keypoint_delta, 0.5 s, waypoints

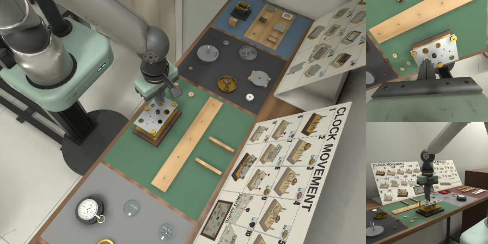R -61 637 398, 1 100 -1, -75 0 -66, 1. Base. Camera 1586, 1 89 46, 100 -1 0

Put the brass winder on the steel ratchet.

R500501500500500481500500519 B501500500
